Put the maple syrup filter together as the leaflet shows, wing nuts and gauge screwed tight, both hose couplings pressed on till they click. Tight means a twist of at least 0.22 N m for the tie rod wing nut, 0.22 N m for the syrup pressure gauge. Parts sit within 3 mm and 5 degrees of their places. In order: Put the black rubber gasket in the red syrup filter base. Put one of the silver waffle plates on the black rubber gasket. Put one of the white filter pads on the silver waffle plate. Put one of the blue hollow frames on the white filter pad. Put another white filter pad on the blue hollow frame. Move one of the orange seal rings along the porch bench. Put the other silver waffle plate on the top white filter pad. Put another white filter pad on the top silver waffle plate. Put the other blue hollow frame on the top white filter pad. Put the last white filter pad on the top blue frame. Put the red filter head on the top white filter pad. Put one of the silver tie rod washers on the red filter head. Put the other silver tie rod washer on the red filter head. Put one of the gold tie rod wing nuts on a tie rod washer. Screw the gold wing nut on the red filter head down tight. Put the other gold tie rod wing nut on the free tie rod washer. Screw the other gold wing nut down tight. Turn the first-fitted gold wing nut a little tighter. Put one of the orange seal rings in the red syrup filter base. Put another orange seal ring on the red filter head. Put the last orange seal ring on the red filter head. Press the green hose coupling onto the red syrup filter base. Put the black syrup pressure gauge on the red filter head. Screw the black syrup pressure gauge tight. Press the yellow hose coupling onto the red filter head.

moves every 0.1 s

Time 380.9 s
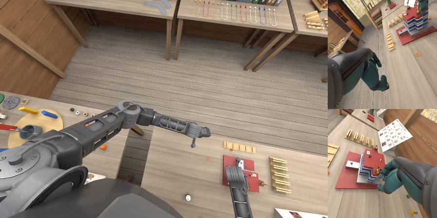C570 R609708206500600499584500446016t515532623i524564625m506563625r490540565e572630138 L563712271500600500400500493018t517476607i517430608m506457574r490460566e458625285

R540500492501466499500t500505499i500497499m500498499r500500499e537460478
R539500492501467500500t501509498i499496499m500496498r500500497e535458482
R540500491500467500500t500496501i500502500m500501500r500500501e534456486
R539500492500466500500t500499500i500501500m500499500r500500501e533455491
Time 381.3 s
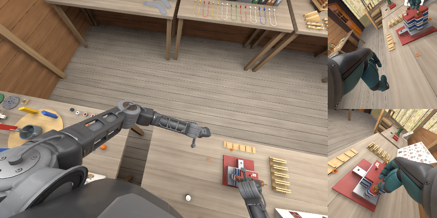C570 R625709203501600499600499492012t515535623i523562624m506562624r490540564e587613130 L563711271500600500400500493018t517476607i517430608m506457574r490460566e458625285

R539500492501466500500t499493502i501504501m500503502r500500503e532455496
R539500492501467500500t500502500i500500501m500499500r500500501e530458502
R540500492501467500500t501507498i500497499m500497499r500500498e527462507
R540499492501467500500t501512497i499494499m500495498r500500497
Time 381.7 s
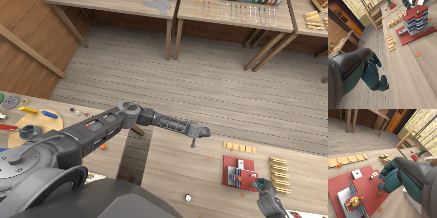C570 R642709200500600500591500541009t516537623i523562624m506561624r490540565e600595131 L563711271500600500400500493018t517476607i517430608m506457574r490460566e458625285

R538500493501468500500t500496501i500500501m500502501r500500501
R530500494500474500500i500502501r500500502
R522500496500481500500
R512500498501489500500
